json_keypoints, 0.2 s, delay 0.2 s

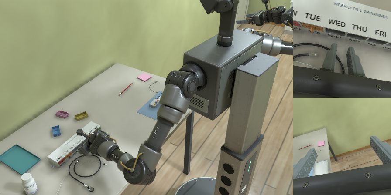R 244 -534 469, 94 3 -34, 4 -100 1, 110. L 477 527 35, 67 12 -73, 17 -98 0, 22. Base. Camera -536 1052 1136, 58 -57 -59, -72 -70 -3
{"right": {"points": [131.2, -537.1, 509.7, 241.9, -468.6, 468.6, 246.5, -598.5, 470.2]}, "left": {"points": [396.6, 513.0, 122.4, 480.6, 506.9, 34.5, 473.3, 548.0, 34.6]}, "base": [0.0, 0.0, 0.000]}

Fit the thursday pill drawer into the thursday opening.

{"right": {"points": [131.3, -537.3, 509.7, 241.9, -468.8, 468.6, 246.5, -598.7, 470.1]}, "left": {"points": [412.8, 421.4, 122.2, 496.8, 415.1, 34.3, 489.6, 456.2, 34.4]}, "base": [0.2, 0.0, 0.000]}
